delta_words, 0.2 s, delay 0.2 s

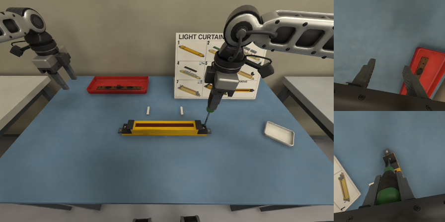R 149 289 294, 1 100 0, -18 0 -98, 29. L -399 313 435, 0 100 1, 0 -1 100, 57. Base. Head -2 49. Camera 464, 0 75 66, 100 0 0

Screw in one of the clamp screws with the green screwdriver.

R near 2 ccw 53 close 10 L right 0 B500500500
